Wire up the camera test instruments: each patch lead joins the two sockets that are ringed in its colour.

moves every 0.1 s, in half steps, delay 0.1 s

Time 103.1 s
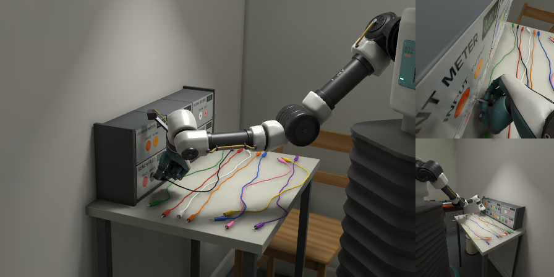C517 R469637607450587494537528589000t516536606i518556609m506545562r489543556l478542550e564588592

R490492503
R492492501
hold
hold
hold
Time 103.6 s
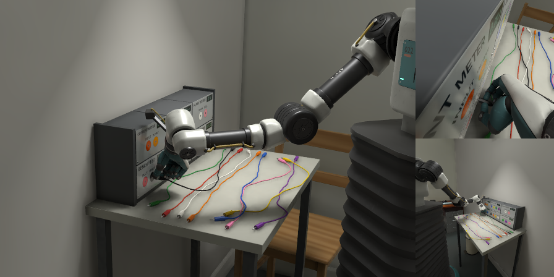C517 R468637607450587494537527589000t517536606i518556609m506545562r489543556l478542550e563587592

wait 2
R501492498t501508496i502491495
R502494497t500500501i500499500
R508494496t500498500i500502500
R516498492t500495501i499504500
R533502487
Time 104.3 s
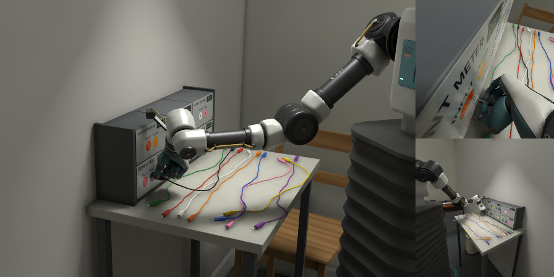C517 R469636607450586494537528589002t517534607i518558609m506545562r489543556l478542550e564588592

R543506483t501505500i501494499m500499512r501497510l501497509
R539504485t501505499i501494499
R526502490t501505499i501494499
Ri501495499
Ri501495499
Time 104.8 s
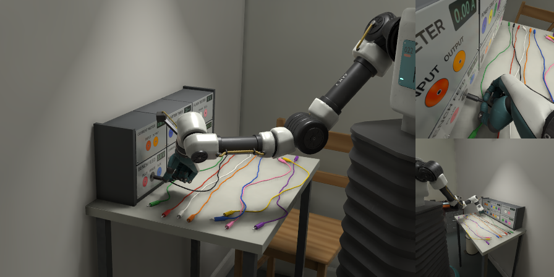C517 R476638604450586494537528589000t518537606i519553608m506543574r490540565l479539559e571594592

Rt500502500i501495499
Rt499504500
R498496499t499505499
R496494499t500501499i500498499
R490494503t500506496i500494495m500500499r500500499l500500499
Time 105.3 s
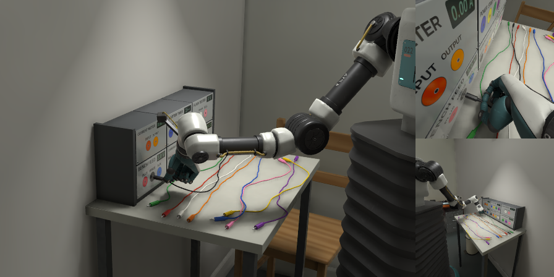C517 R476638604450586494537528589000t518538607i520551609m506544574r490540566l479539559e570593592

R486492505t501510494i502490493m500500497r500500497l500500497
R484492505t502513492i503488491l501500497
R479490507m500500497r500500497
R478492508m500500497r500500497l501501498
R475492509t502512494m500500497l500500498
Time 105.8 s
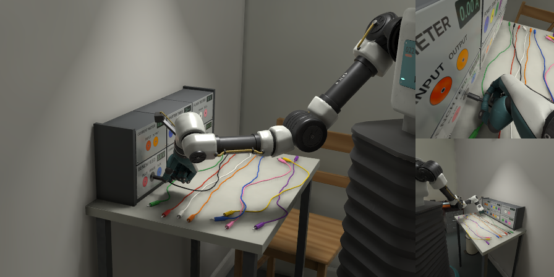C517 R475638604451587494537527589000t518539605i519550607m507544571r491540562l479539556e568591592

Rm500500497r500500497l500500498
Ri502488493m500500497l500500498
Rm500500497r499501497l500501498
R484492505m500500497l500501498
Rm500500497
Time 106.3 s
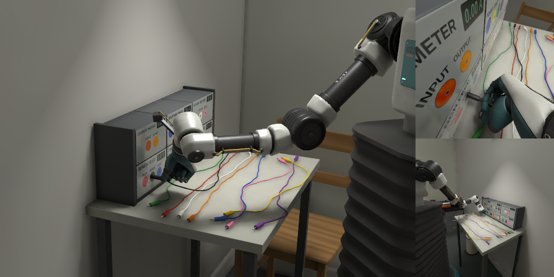C517 R474638604450587494537527589000t518539606i520550607m507544566r490541558l479540553e567591592

R489492504t501510495i501490494m500500499
R500496503t500503498i500498498m500500504r500500503l501499502
R506496502t500496500i499508500m500501507r500502505l501499506
R507498501t500494501i498511501m499501507r500499507l500499505
R506494499t500494501i498511501
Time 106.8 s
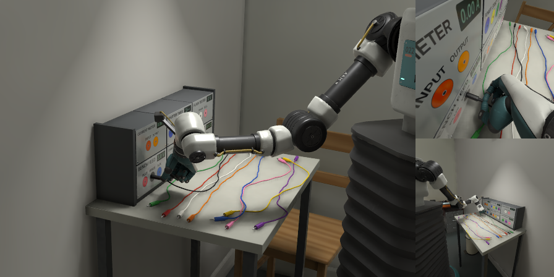C517 R474638605450586494537528589000t517537605i519555607m507544569r490542561l479540556e569593592

R506488499t501495501i499505500m500500502r500499503l500500502
R510478500501498498500i500501500m500500502r500500502
R515466504504494498500t500499500l500500502
R521458509508486496500i500501500m500499501
R527460514512478494500m500499501
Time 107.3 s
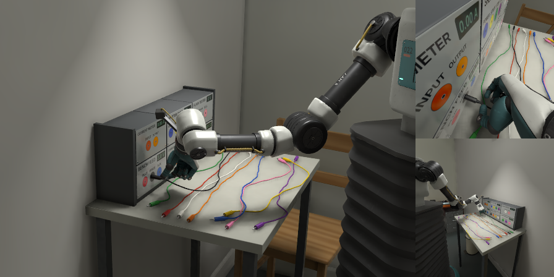C517 R476634606451587494535526590007t518531606i518562608m506545573r490540566l478539559e571594593

R532468517515472491500
R532478520517468491500
R532486525517466491500
R532492525517464491500
R532494525519464489500
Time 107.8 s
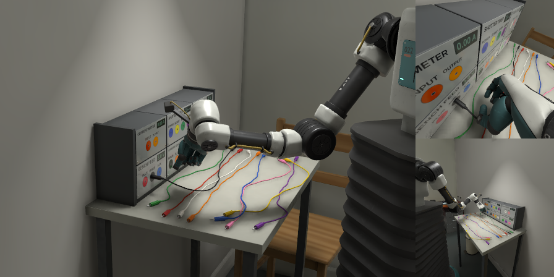C517 R484628611459591494512512599007t518531606i518563608m506544574r490540566l478539560e579601598

R532498525520464490500
R532498525520466490500
R530500523517466491500
R530500523517466491500
R530502523517464491500
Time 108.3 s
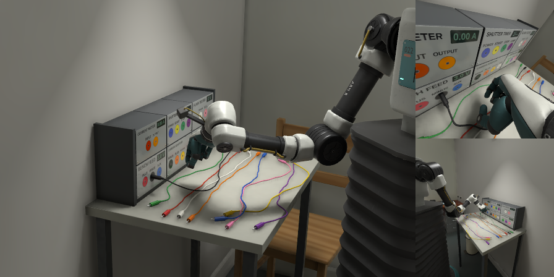C517 R491629617469595498481496598007t518531606i518563608m506544574r490540566l478539560e589606605

R532502525519464489500
R532502525519464489500
R530504523519466489500
R530506523519466492500
R530508523519466492500
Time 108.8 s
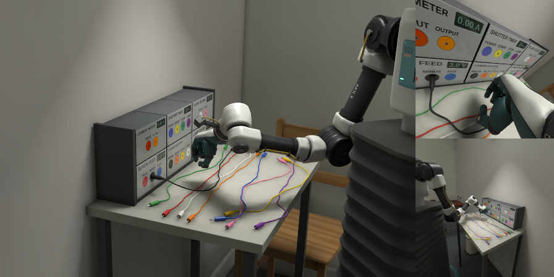C517 R499630624477597505452484586007t518531606i518563608m506544574r490540566l478539560e600609615

R531510522517464491500
R528508522517466491500
R527510521517470491500
R522508517513476493500
R515506509509482495500
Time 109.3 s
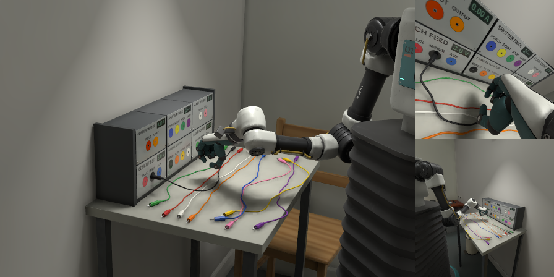C517 R506634631483597515427477565007t518531606i518563608m506544574r490540566l478539560e610609625

R509502505505490496500
hold
hold
R501496498500500500500
hold
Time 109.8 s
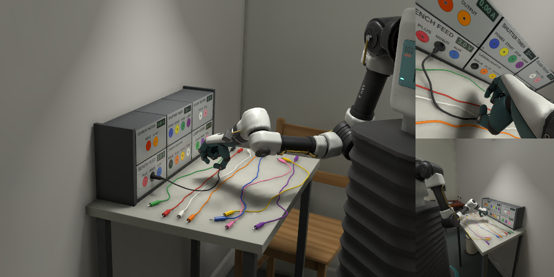C517 R508634631483597516424477561007t518531606i518563608m506544574r490540566l478539560e611609627

R501498498
B500500499
B502504492
B506511479
B511519463
